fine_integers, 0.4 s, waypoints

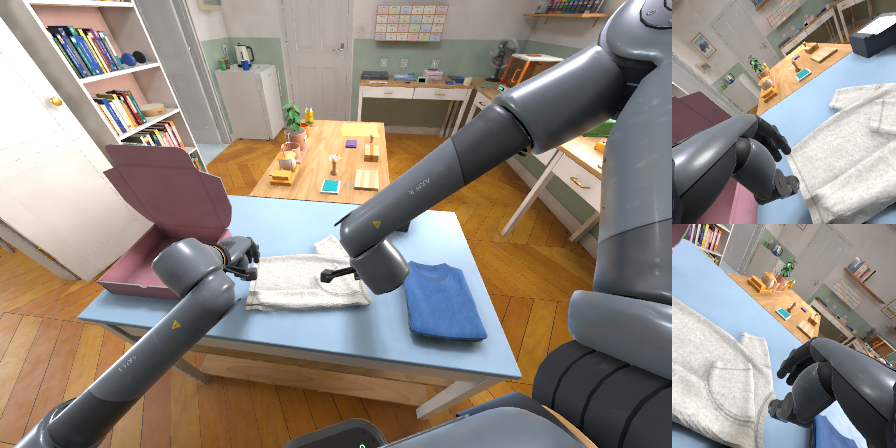R 452 -158 110, 13 -4 -99, 96 -23 14, 32, tips 17 22 124, 26 71 124, 6 71 124, -15 71 121. L 515 105 112, 12 -5 -99, -97 22 -12, 32, tips 17 -23 123, 26 -71 125, 6 -71 125, -15 -71 121. Base. Head -14 43. Camera 131 -20 579, 71 -18 -68, -25 -97 0
45179,-15782,10968,23804,18737,1246,3191,1723,2244,12365,2569,7069,12450,560,7100,12444,-1470,7067,12101,51465,10528,11156,-19213,24003,-1678,3152,1717,-2255,12321,2567,-7055,12457,560,-7060,12463,-1475,-7127,12133,0,0,0,-2504,7497

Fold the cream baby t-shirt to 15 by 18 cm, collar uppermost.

60400,-13238,8151,24395,19167,351,3198,1726,2200,12324,2577,7051,12446,560,7100,12366,-1434,7097,12134,60014,9607,7359,-19591,24477,-510,3164,1708,-2251,12321,2576,-7049,12460,560,-7056,12467,-1521,-7128,12131,2,0,1,-2476,7489
